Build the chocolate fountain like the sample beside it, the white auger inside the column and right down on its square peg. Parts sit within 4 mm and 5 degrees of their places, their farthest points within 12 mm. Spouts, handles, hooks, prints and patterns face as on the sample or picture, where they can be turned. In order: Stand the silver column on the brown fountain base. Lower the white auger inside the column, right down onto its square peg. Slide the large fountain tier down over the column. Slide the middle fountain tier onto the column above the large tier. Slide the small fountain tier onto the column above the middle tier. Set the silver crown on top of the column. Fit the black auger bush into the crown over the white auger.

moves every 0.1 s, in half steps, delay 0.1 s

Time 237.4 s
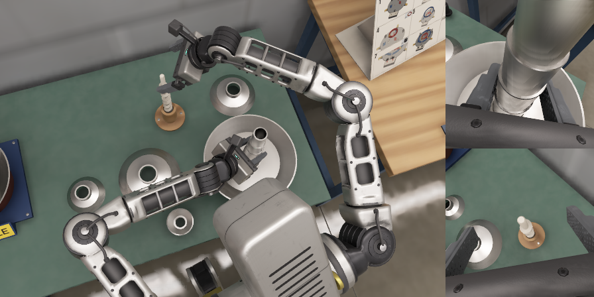C572 R476723369437577514522500598110e577689333 L538756330565554553564500423047e442711265

hold
hold
hold
L500502500500500500528
hold
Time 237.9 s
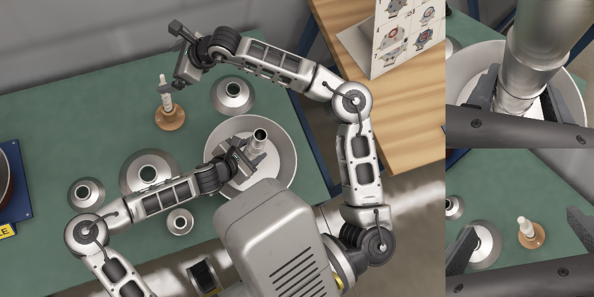C572 R476723369437577514522500598110e577689333 L538757330565554554564500423047e442712265

hold
hold
R498504500500500500460 L497496496
R494512501500500500460 L487490490e491480491
R488526502500500500460 L473478478e479468477
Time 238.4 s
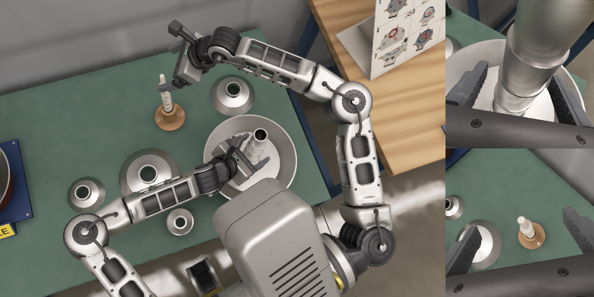C572 R476724369437577514522500598072e576689334 L537756329565554554564500423075e441711264

R481542504500500500483 L456464464e461460457
R477550503 L435464457e453456439
R479548503 L416480461498498502500e449456427
R483540504 L407506472498496502520e455462426
R489528505 L403530483498496502500e466474435
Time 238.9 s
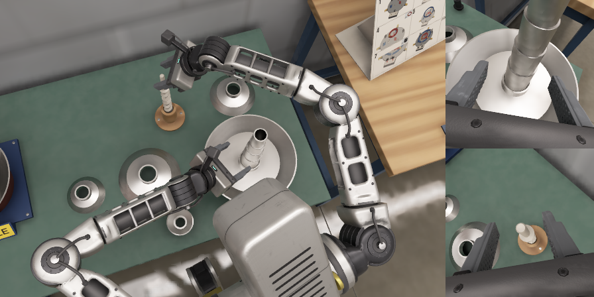C572 R471736370438577514522500598055e571695334 L519751320563555554565500424077e429700248

R494516501500498500460 L402544491498496502500e471492442
R498506500500500500460 L400548495498496502500e468524439
R498502500500500500476 L402550495498496504500e464556435
L402550493498496504500
R500498500 L402550493499496504500
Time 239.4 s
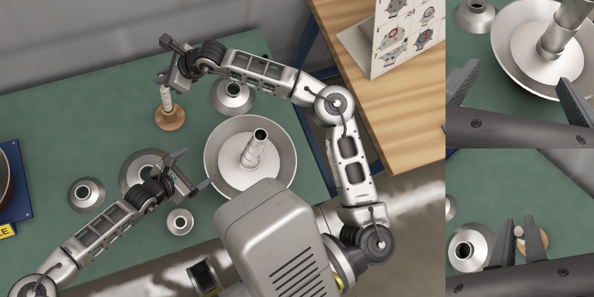C572 R470738370437577514521500598012e570696334 L493763317560557556568499427095e421709231

L402548493500496502500
L402548493498494502500
L400548493498494504500
L404546494499496504500
L412542495500496502500
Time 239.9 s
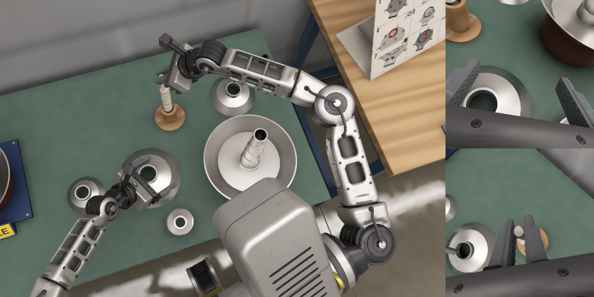C572 R470738370437577514521500598012e570696334 L467776315556559558572500430095e418721217

L430534495498496502500
L452524498
L476512499
L492506499
R500500500
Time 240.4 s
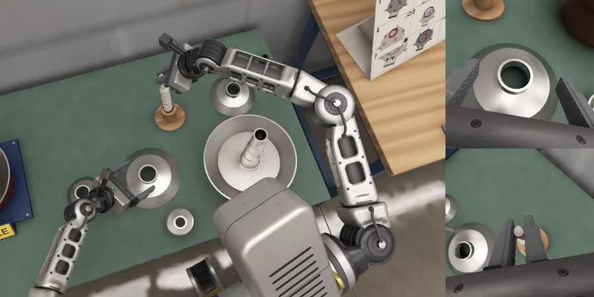C572 R470738370437577514521500598012e570696334 L456781314555560558573499431095e419725215

L500500500
hold
R500494500
R500482500
R500462500
R500440500
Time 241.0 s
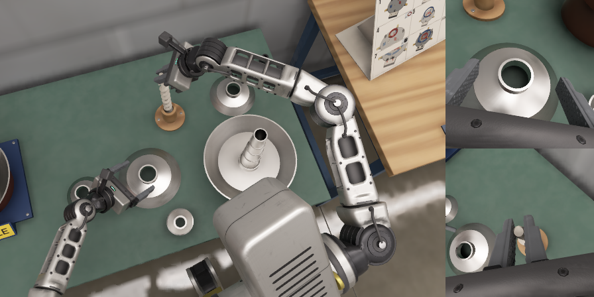C572 R470734371438577514521500598012e570694334 L455782314555560558573500431095e419725215

R500422500
R500416500
R500430498
R500452500
R500474500
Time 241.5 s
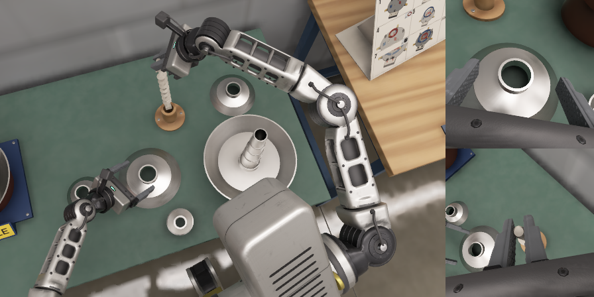C572 R470716371438577514521500598012e568687331 L455782314555560558573500431095e419725215

hold
hold
hold
R504490497
R513478492
R527460481
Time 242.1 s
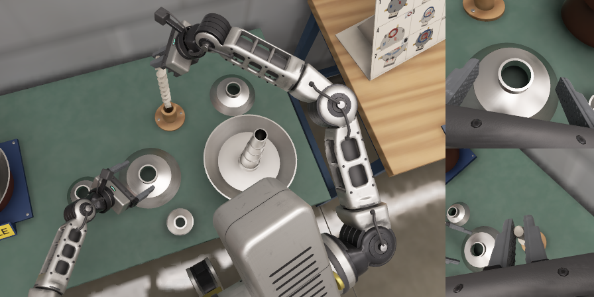C572 R471714370437577514521500598012e569685331 L455782315555560558573500431095e419725215

R540450473
R553438465500502500500
R560432459
R562428458
R562428458
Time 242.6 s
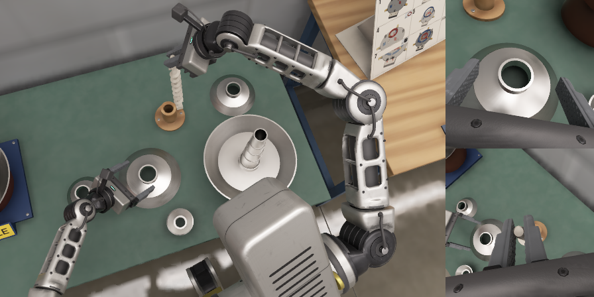C572 R483698362438577515522500597012e584676329 L456781314555560558573500431095e419725215

R560428459
R560428459
R560428457500502500500e546470474
R562428458e544470471
R562428458e540474473
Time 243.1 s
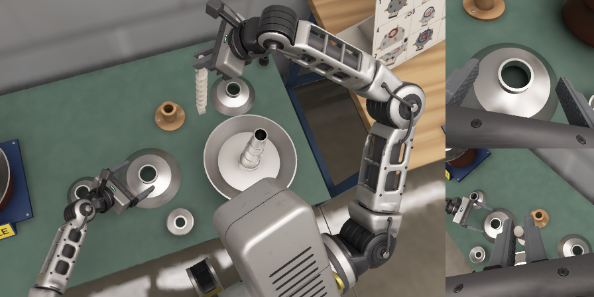C572 R499679351438577515523500597012e597669324 L456782315555560558573500431095e419725215

R560428459e535476476
R560428459e531476476
R560430457e530478474
R566436454500502500500
R569448452
